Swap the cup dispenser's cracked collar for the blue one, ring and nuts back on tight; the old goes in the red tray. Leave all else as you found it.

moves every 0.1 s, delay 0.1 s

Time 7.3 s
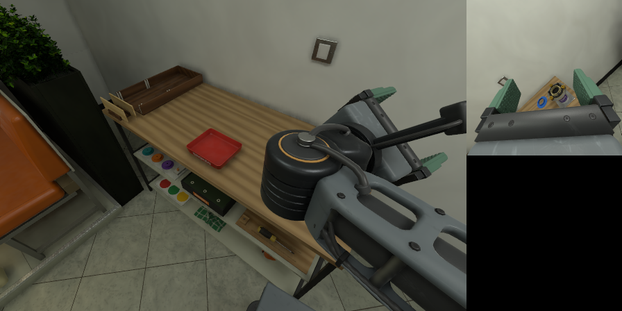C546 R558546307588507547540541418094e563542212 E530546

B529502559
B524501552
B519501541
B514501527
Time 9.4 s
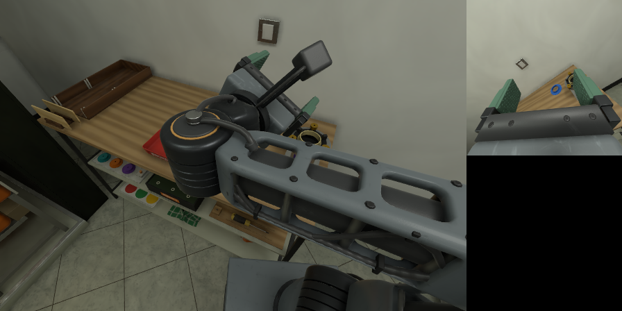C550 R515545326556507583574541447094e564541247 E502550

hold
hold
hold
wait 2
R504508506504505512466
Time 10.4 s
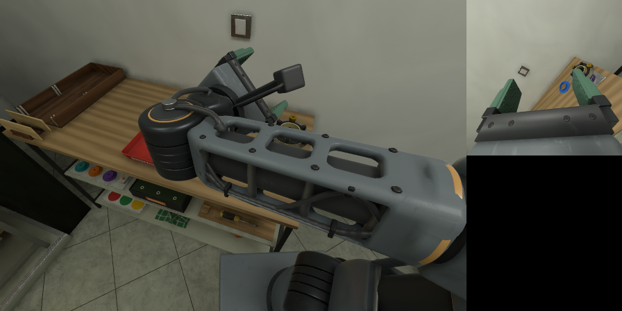C550 R512551332559515580552569449087e557539252 E498550

R513529522520525542500
R512529522521526541500
R512529522522527540500
R512528522522529538500
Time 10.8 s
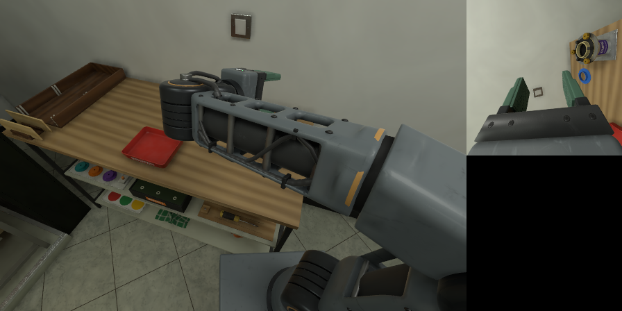C550 R517563342570534563483594469060e547537255 E498550

R512528522522531536500
R511528522522533535500
R511528522522534534500
R511528522522536532500
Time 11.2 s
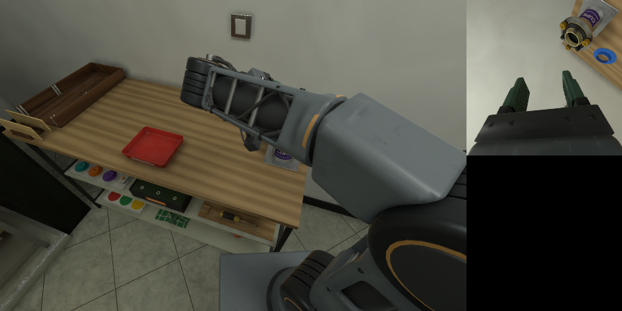C550 R522574350572552547437577512060e539536262 E498550

R511528522521538530500
R510528522520539528500
R510528523519540527500
R510528523518541526500
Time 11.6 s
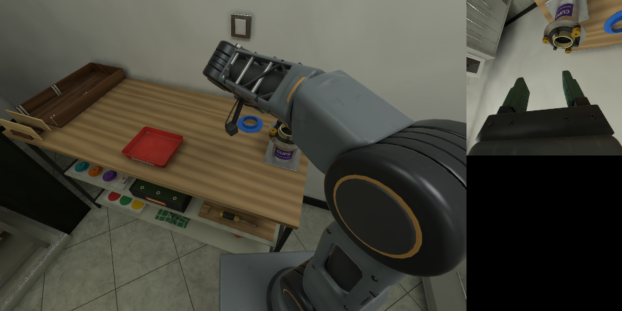C550 R527588361562574526438526574060e534537272 E498550

R510527523516543525500
R509527522515544524500
R509527523514545523500
R509527523511546522500
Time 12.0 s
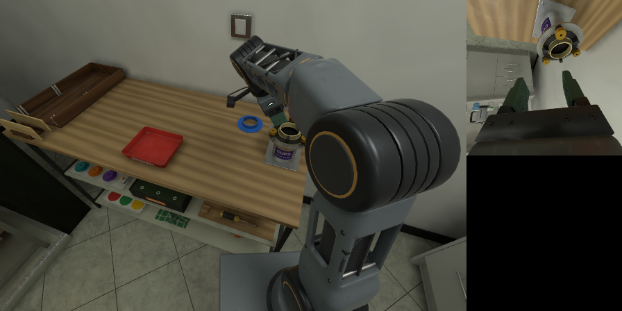C550 R531600370544589511494490599060e533540284 E498550

R509527523509547521500
R509527524507548520500
R509526523506547519500
R508522520504541517500
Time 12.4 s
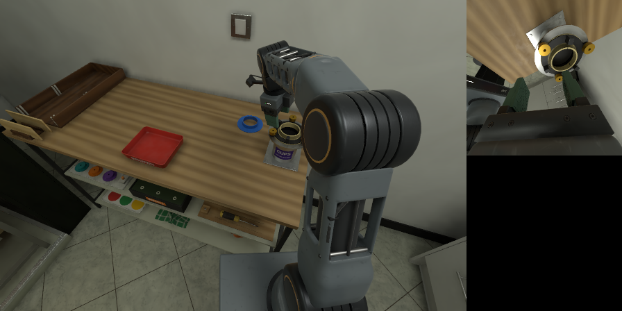C550 R535611380519598502564486576060e535545297 E498550

R506517516502533513500
R503509509500519508500
R501503503500506503500
R500500500
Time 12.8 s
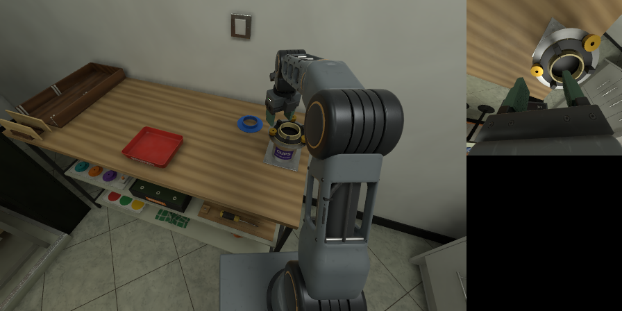C550 R537619387500600500593500536060e538549304 E498550

hold
R499502500500500500480
R496508497500502500500
R493516495500505500500
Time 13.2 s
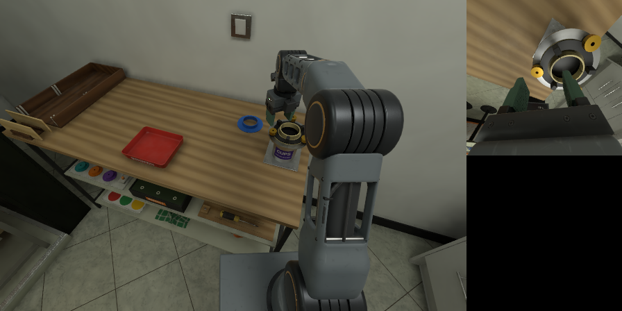C550 R537619387500600500593500536060e539549305 E498550

R492521495500506500500
R492523495500505500500
R495517496500503500500
R498510498
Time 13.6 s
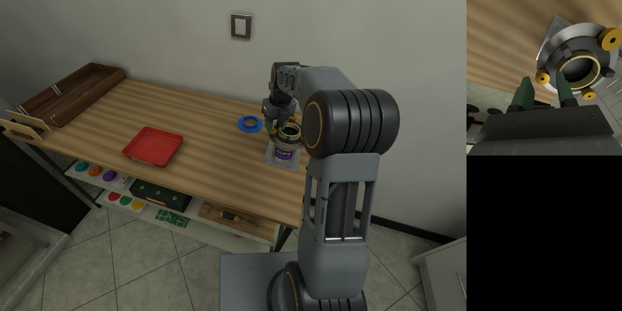C550 R534628385500600500596500528040e537549305 E498550

R500505500
hold
hold
R500499500500500500472
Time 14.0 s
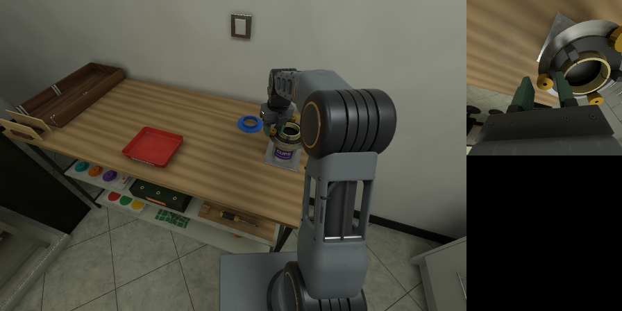C550 R533630385500600500596500527040e537550305 E498550

hold
hold
hold
hold
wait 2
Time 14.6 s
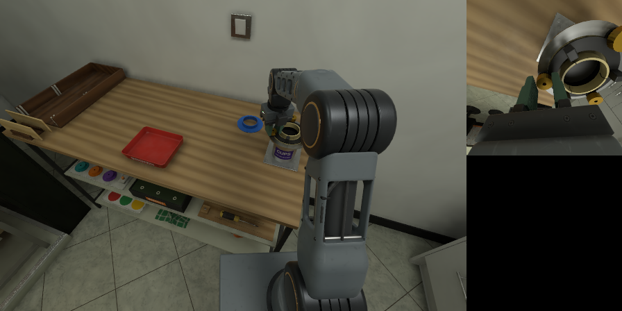C550 R533630385500600500596500527026e537550305 E498550

hold
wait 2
R499500500500475499500
R499500500500450499500
R499500500500440499500
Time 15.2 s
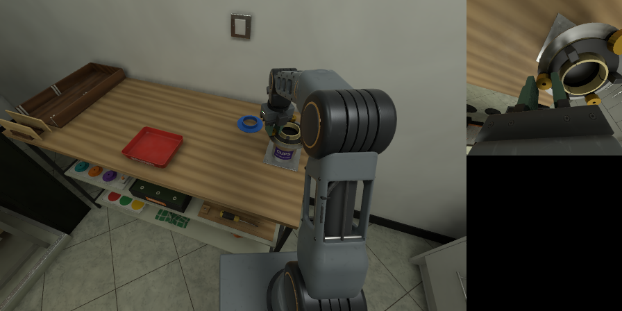C550 R533630385500600500595500531026e537550305 E498550

R499500500500440498500
R499500500501440498500
R499500499501439499500
R499500499500439499500
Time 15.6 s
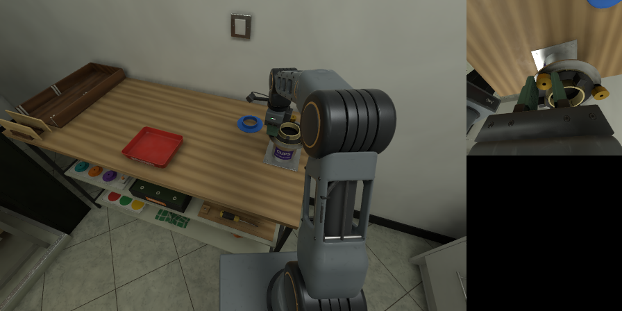C550 R534630385500600500528500596026e537550305 E498550

R499500499500439498500
R498500499500439499500
R498500499500439499500
R499500499500439499500
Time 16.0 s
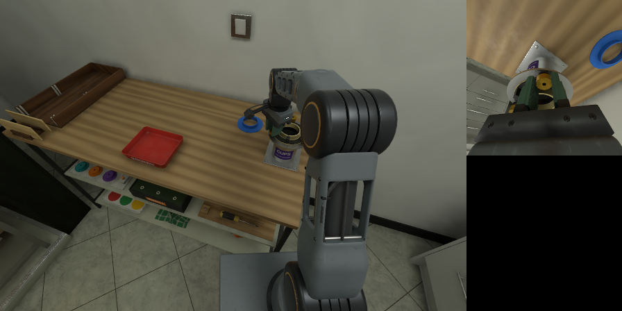C550 R534630385500600500442500582026e537549305 E498550

R499500499499439499500
R499500499499439498500
R499500499499443498500
R499500499499464499500
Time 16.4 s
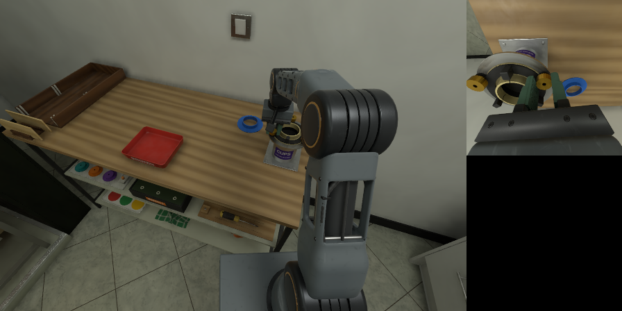C550 R534630385499600500400499506026e537549305 E498550

R499500499500487499500
hold
hold
R500500500500500500500
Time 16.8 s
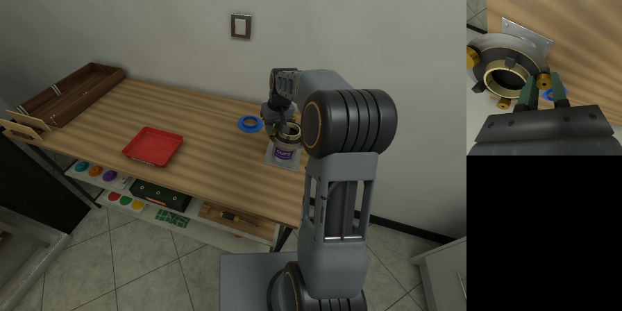C550 R534630385499600500403499475026e537549305 E498550

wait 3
R499500499500501500510
R499500499500505500508
R499500499499525500500
R499500499500547501500
